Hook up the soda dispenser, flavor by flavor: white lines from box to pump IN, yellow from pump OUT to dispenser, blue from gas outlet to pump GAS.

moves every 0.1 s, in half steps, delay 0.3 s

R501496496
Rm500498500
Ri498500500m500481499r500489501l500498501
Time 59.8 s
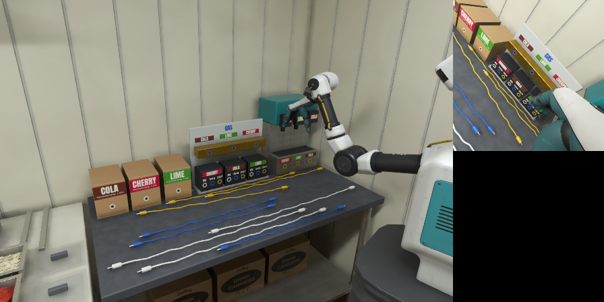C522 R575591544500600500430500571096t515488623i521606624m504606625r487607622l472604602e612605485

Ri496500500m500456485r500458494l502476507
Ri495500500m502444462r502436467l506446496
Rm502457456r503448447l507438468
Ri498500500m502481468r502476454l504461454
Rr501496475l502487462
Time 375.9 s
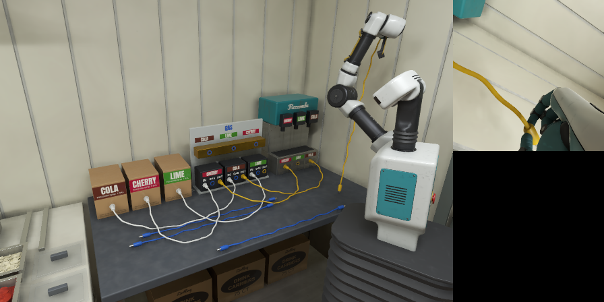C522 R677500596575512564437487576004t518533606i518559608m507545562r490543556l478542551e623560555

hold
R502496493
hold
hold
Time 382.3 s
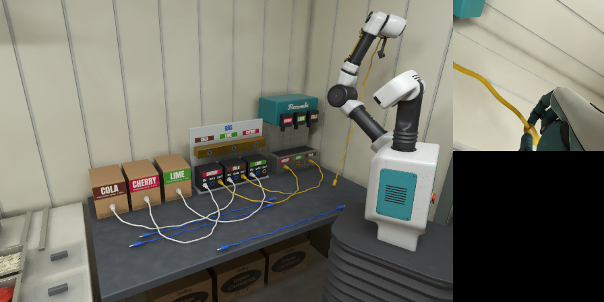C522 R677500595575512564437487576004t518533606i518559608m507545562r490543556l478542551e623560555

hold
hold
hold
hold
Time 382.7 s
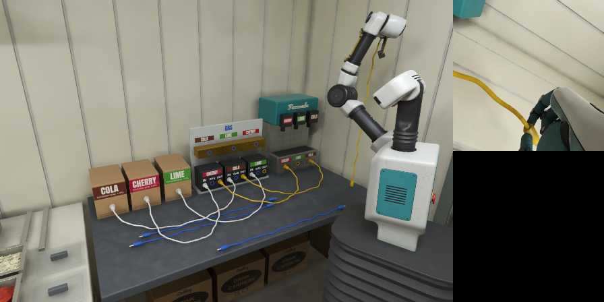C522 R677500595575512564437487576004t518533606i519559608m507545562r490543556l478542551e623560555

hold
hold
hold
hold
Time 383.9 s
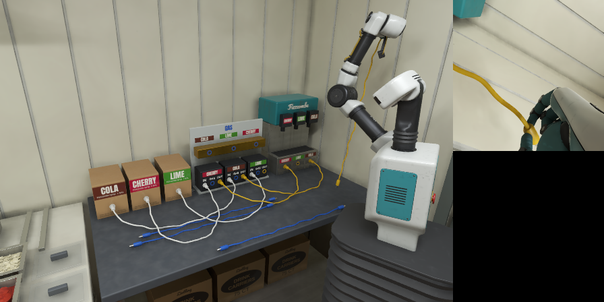C522 R677500595575512564437487576004t518533606i519559608m507545562r490543556l478542551e623560555

hold
hold
hold
hold
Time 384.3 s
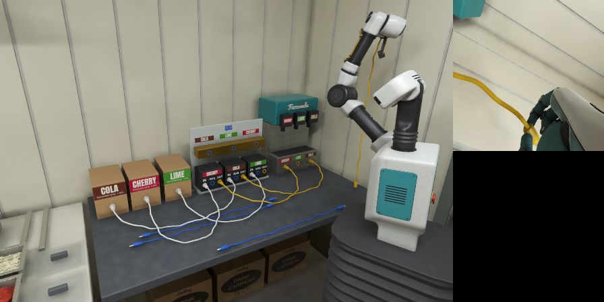C522 R677500595575512564437487576004t518533606i519559608m507545562r490543556l478542551e623560555

hold
hold
hold
hold
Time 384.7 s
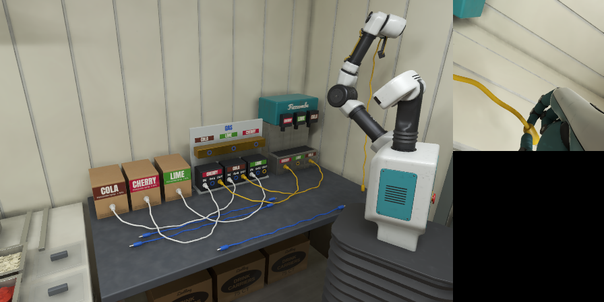C522 R677500595575512564437487576004t518533606i519559608m507545562r490543556l478542551e623560555

hold
hold
hold
hold
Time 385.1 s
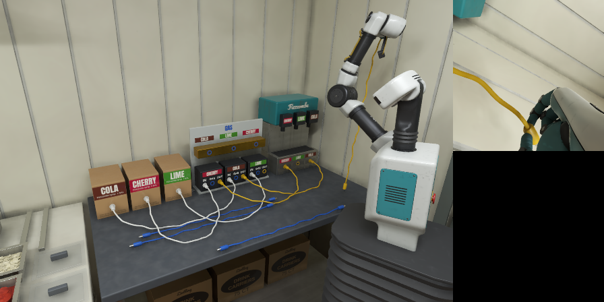C522 R677500595575512564437487576004t518533606i519559608m507545562r490543556l478542551e623560555

hold
hold
hold
hold
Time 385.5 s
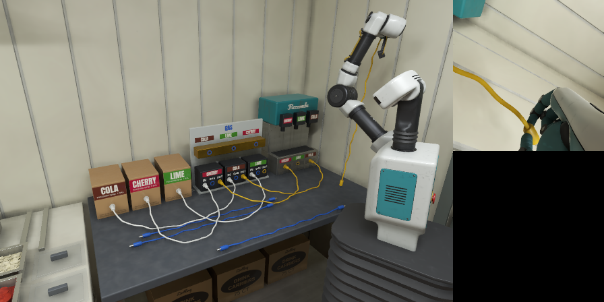C522 R677500595575512564437487576004t518533606i519559608m507545562r490543556l478542551e623560555

hold
hold
hold
hold
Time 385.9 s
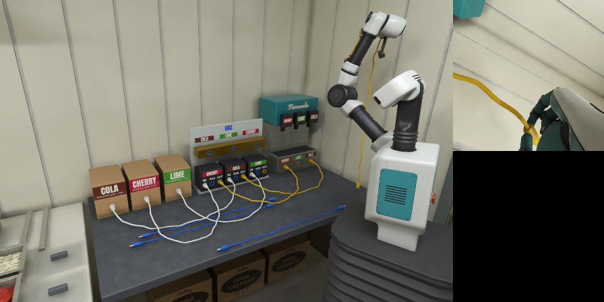C522 R677500595575512564437487576004t518533606i519559608m507545562r490543556l478542551e623560555

hold
hold
hold
hold
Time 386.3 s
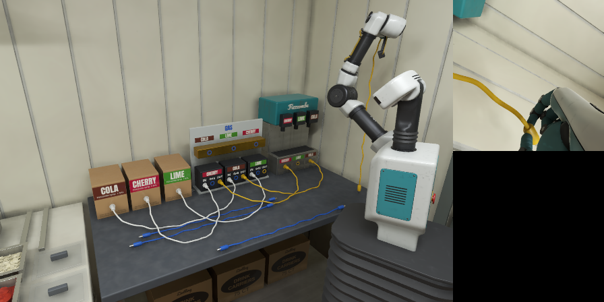C522 R677500595575512564437487576004t518533606i519559608m507545562r490543556l478542551e623560555

hold
hold
hold
hold
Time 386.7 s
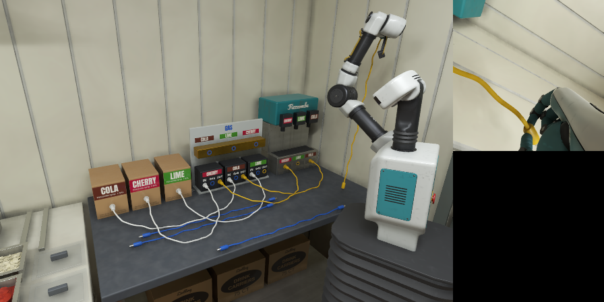C522 R677500595575512564437487576004t518533606i519559608m507545562r490543556l478542551e623560555

hold
hold
hold
hold
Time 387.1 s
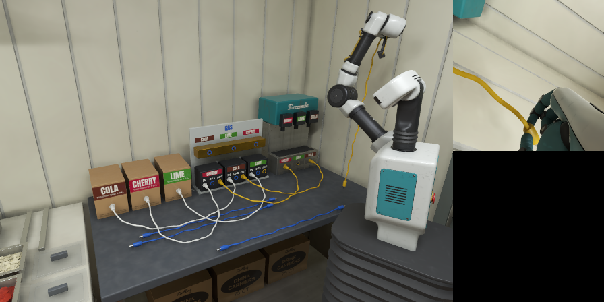C522 R677500595575512564437487576004t518533606i519559608m507545562r490543556l478542551e623560555

hold
hold
hold
hold
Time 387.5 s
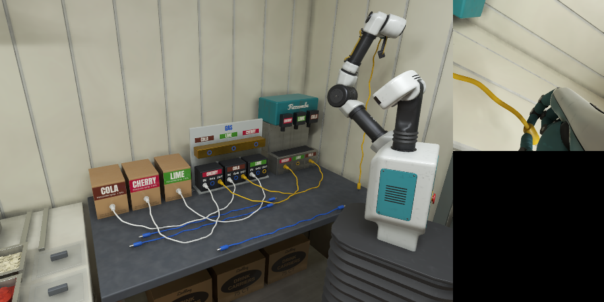C522 R677500595575512564437487576004t518533606i519559608m507545562r490543556l478542551e623560555

hold
hold
hold
hold
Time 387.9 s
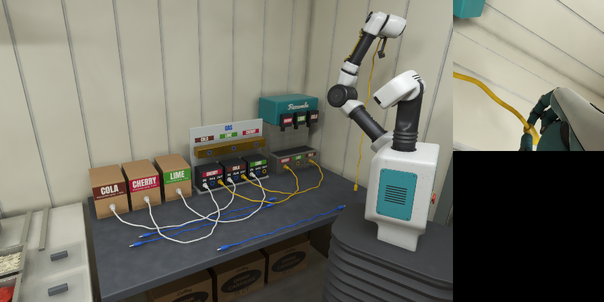C522 R677500595575512564437487576004t518533606i519559608m507545562r490543556l478542551e623560555

hold
hold
hold
R488510516
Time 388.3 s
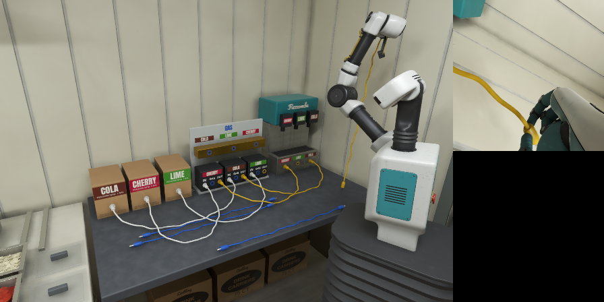C522 R677500595575512564437487576004t518533606i519559608m507545562r490543556l478542551e623560555

R474528538
R453548557
R437560558498498501500
R420568546496496501500
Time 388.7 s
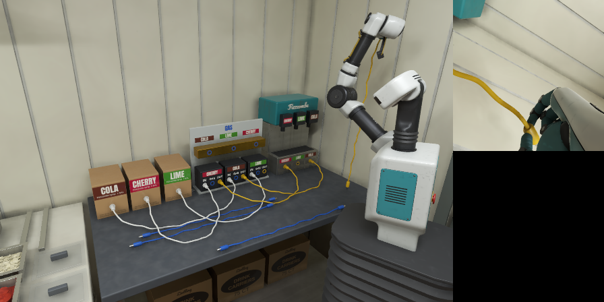C522 R676501597575512564437487576004t518533606i519559608m507545562r490543556l478542551e623561555

R410570528495492504500
R407570513493488504500
R407568504493488504500
R408566500493488504500t501507497i502490494
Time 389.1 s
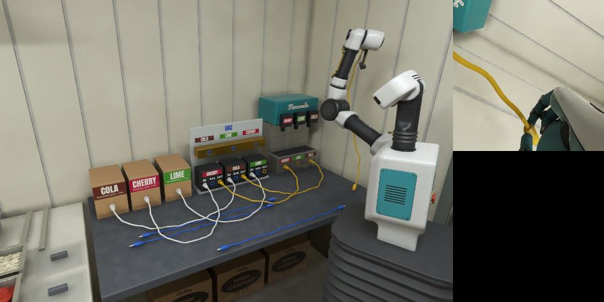C522 R663514608574513565436488576004t518533606i519559608m507545562r490543556l478542551e620576562

R405566499493488504500t500506498i501491495
R406566496493486504500
R406570496493486504500i501491495
R408570494491486505500
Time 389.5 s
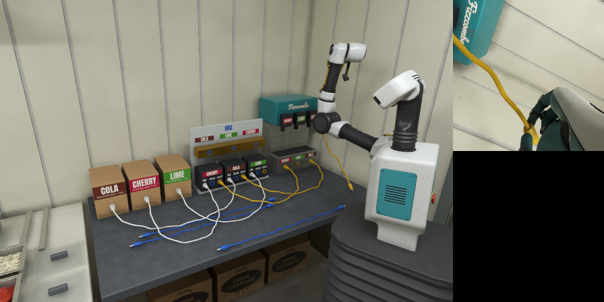C522 R644528610568518571430489570004t518533606i519559608m507545562r490543556l478542551e613590561

R410572493490488503500
R413576492490486503500
R415578491490484503500
R419580488488480502500
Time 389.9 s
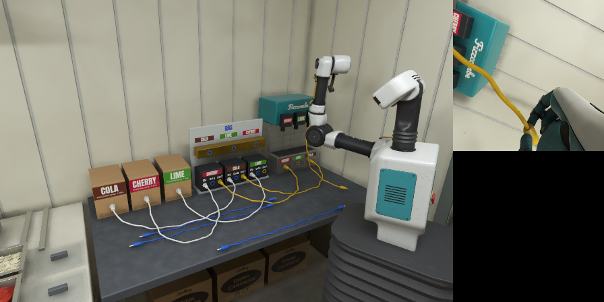C522 R625543610561524576424491564004t518533607i518558608m507545562r490543556l478542551e605603556

R422584487485478500500
R426586486485478500500
R428588485485478500500t500507496
R430590484485478500500
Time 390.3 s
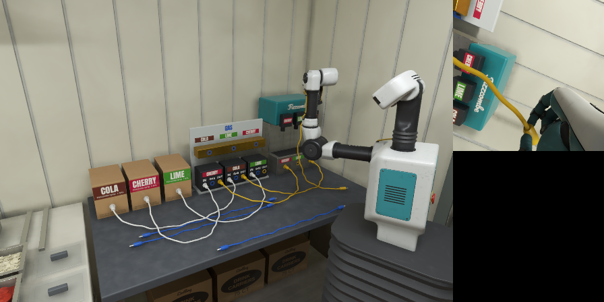C522 R608559609551530580417495555004t518533607i518558608m507545562r490543556l478542551e599616549

R432590484485476500500
R430590484485476499500
R432588484485478499500
R430590484484478501500t500507497
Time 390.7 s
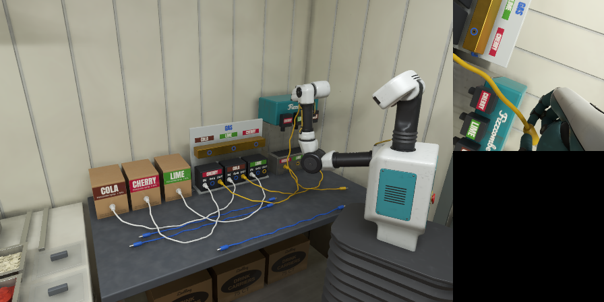C522 R593578607539538584410499543004t518533606i518558608m507545562r490543556l478542551e598629542

R430592484484476501500
R433592486485476500500
R434592485485478500500
R438596488485478500500
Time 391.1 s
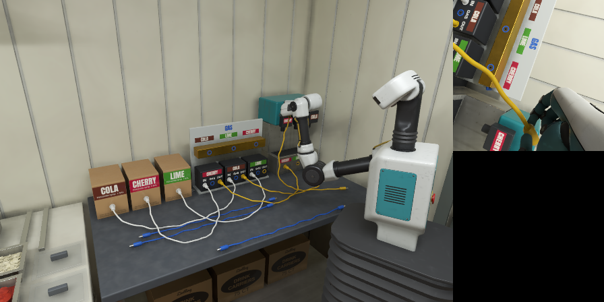C522 R579597605526547584404503528004t518533607i518558608m507545562r490543556l478542551e598640535

R446600494485476500500
R458604501485474500500t500508496i502491495
R471608507485472500500t500510495i502489494
R483610514484468501500t501512494i503488493
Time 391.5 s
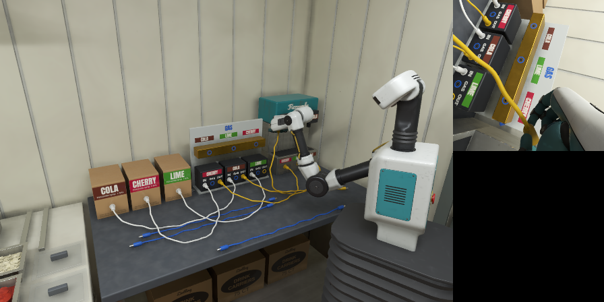C522 R565616603513555582401506512004t518533607i518558608m507545562r490543556l478542551e601650528

R496612520484466501500t501513493i503486492
R508610525484466501500t501515492i502485490
R517612528484466501500t501516491i500483489
R520610531484466503500
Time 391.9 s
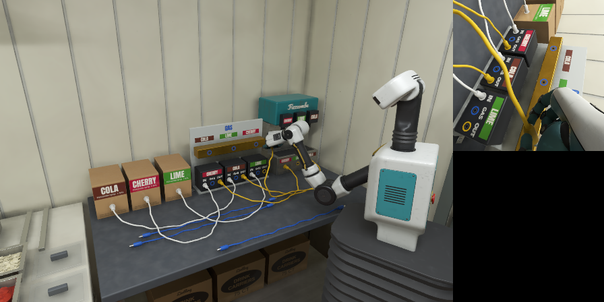C522 R559639605498564577401506492004t518533606i521558608m507545562r490543556l478542551e612661530

R522610535484466503500
R517606539486468502500
R511600541488472502500
R501580537494482502500
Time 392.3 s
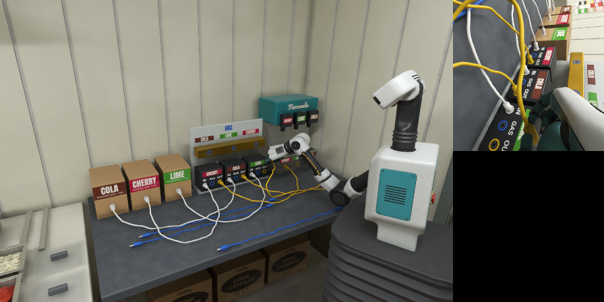C522 R561662611481572567405503469004t518533606i519558608m507545562r490543556l478542551e634669539

R496556533498490501500
R493526519
R498506507
Rt501512494i502487492
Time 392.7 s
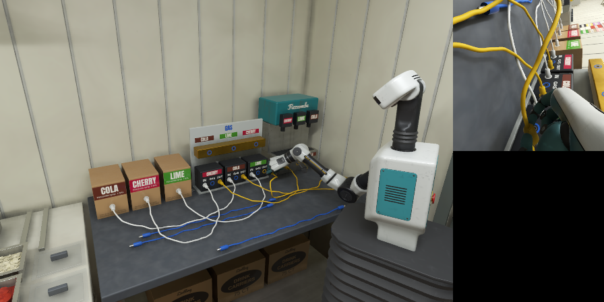C522 R562681618470576558411500454004t518533606i519558608m507545562r490543556l478542551e646668546

Rt501507497i501491495m500501500
hold
hold
hold
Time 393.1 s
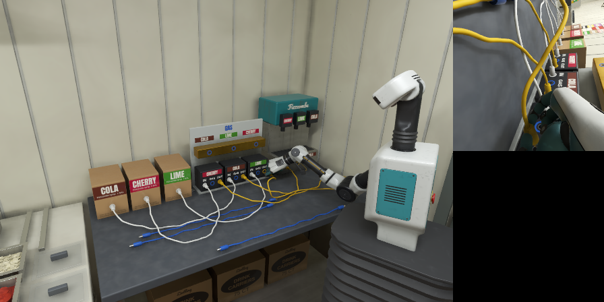C522 R562683620470576557412500453004t518533606i519558608m507545562r490543556l478542551e645667547

R498496501
hold
hold
hold
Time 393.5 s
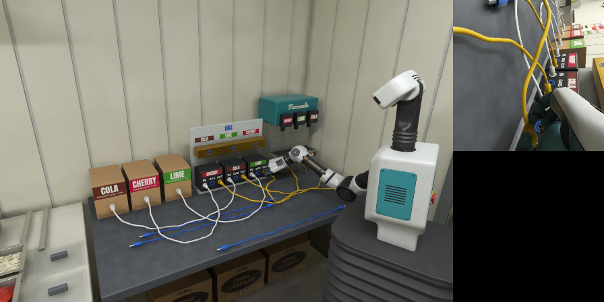C522 R562684620470576558412500453005t519533607i518558608m507546562r490543556l478542551e645667547

hold
hold
R499496498
R498498501
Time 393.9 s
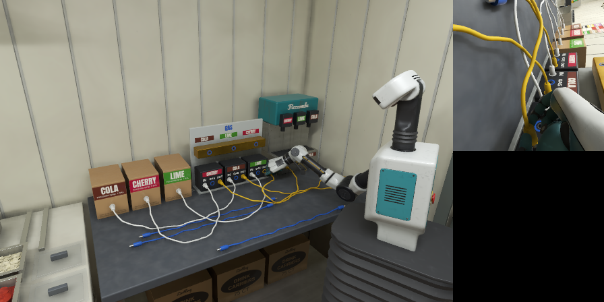C522 R561683620470576558412500453004t519533607i518558608m507546562r490543556l478542551e644666548

R495498506498498501500
R494500506
R494498508497496499500
R495500506
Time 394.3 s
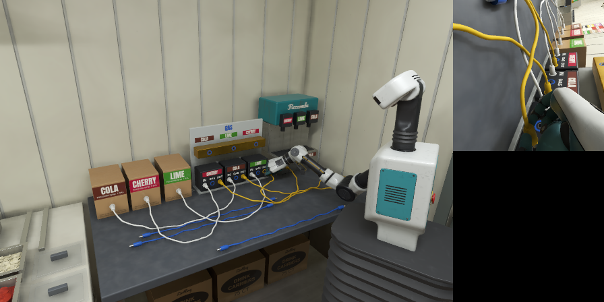C522 R561684621470576557412500453004t519533607i518558608m507546562r490543556l478542551e644666548

R495498506500496500500
R495498506500496500500
R495496506
R495498506
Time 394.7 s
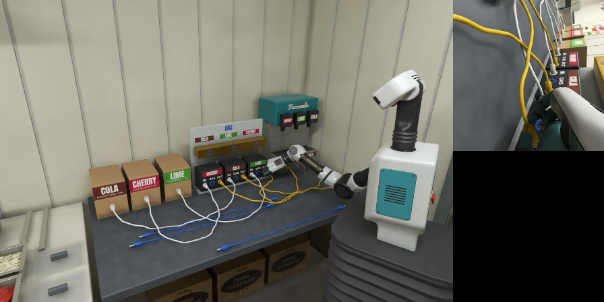C522 R560685623469577555413500451005t519533607i518558608m507546562r490543556l478542551e642664549

R495496506t499507496
R496496508500500500500
R496494508
R498494507
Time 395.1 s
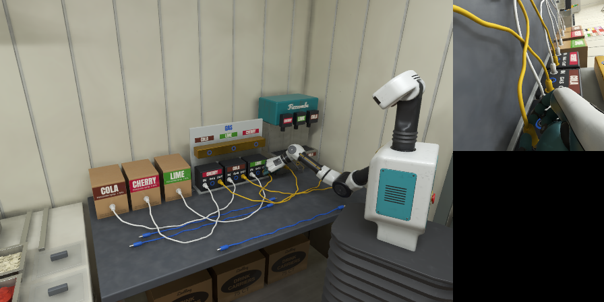C522 R559685624468577555413500450005t519533607i518558608m507546562r490543556l478542551e641663550

R498494507
R497494509t499509495i502490494
R497494509t499511495i502488494
R501496497t500513493i503486492
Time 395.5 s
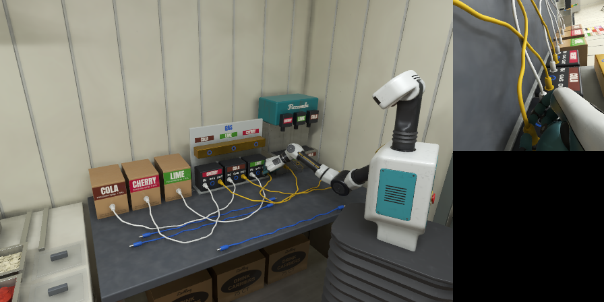C522 R558685626468578554413500450005t519533606i518559608m507546562r490543556l478542551e639661551

Rt500514492i503485491
hold
hold
hold
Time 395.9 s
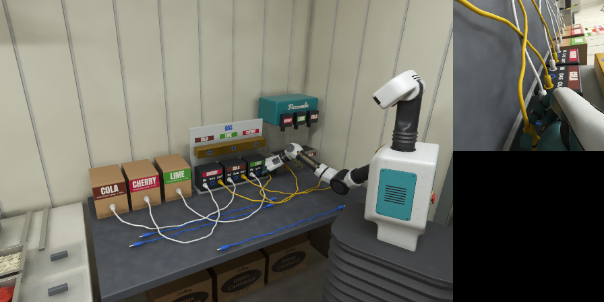C522 R558685627468577555413500450004t518533606i518559608m507546562r490543556l478542551e638660552

hold
R500494500508500504500t500515492
R497494505518500509500t501516491i503483489
R495492512525500513500t500514492i502485490
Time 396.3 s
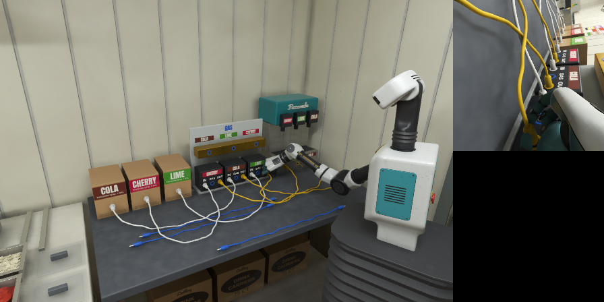C522 R558685627468577555413500450004t518533606i519558608m507546562r490543556l478542551e639661552

R492492515525502513500t501515492i503484490
R493490519518502509500t500516491i504483489
R494492521
R493492519t498516492
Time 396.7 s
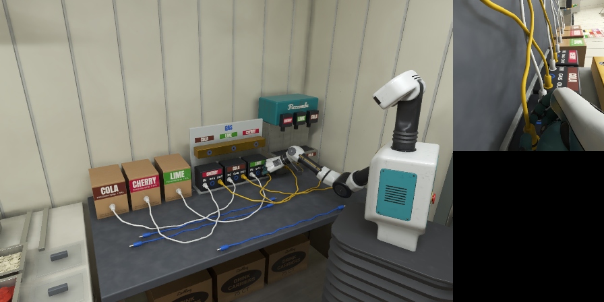C522 R557685628464569562413500450004t519533606i518559608m507546562r490543556l478542551e641663550

hold
R498492513
hold
hold
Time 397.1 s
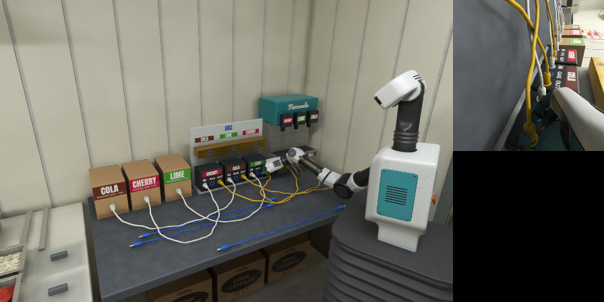C522 R556684629462565566413500450004t521534605i518559608m507546562r490543556l478542551e641664549

R501492502
R503492497t499512495i503487493
Rt500504498i501495498
R503494497t500499500i499501500
Rt500496500i496503499
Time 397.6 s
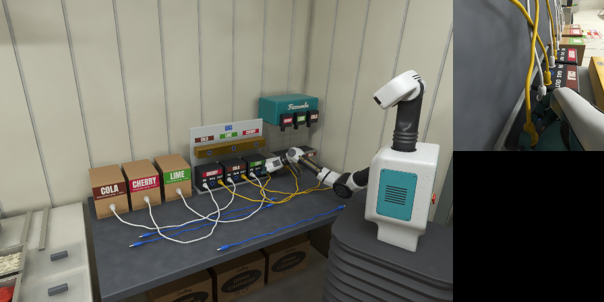C522 R556684630462565566413500450004t521534605i518559608m507546562r490543556l478542551e641664549

Rt500494500i499504499
Rt498493501i498506499m500499505r500498504l500498504
Rt497498501m500499506l500499503
Ri499503500m500498508r500498507l500498506
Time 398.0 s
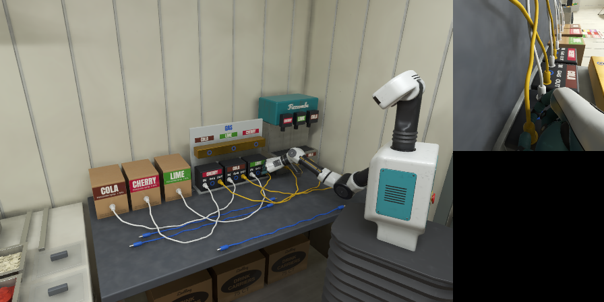C522 R557684630463565567413500451006t521532606i519561609m507546562r490543556l478542551e642664549

R501492496m499499507
R506474486500502500500i500499500l500500503
R517454476500508500500t499500500m500500503r500500502l501500502
R545442469500520500500m500500502r500500502
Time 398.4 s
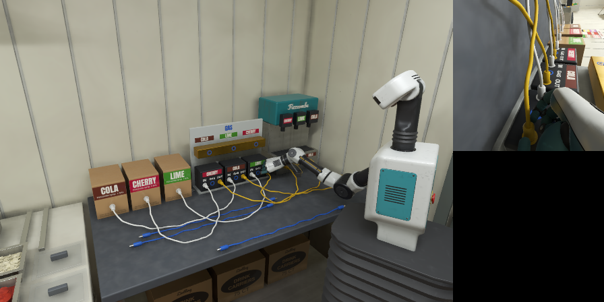C522 R557684630463565567413500451013t519528606i517567608m507544568r490541560l478540554e642664549

R571446467500530500500
R586462468498538501500r500500502l500500501
R588478474498540501500
R583488478498542501500
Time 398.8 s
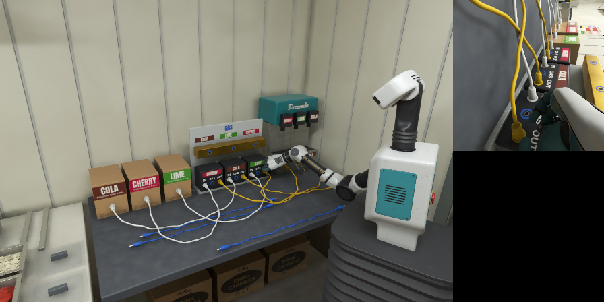C522 R560677626467565569410500456012t518528606i517566608m506543573r490541564l479539558e646667548

R578494481500542500500
R574496481500542500500
R572498481500542500500
R568496483498542501500
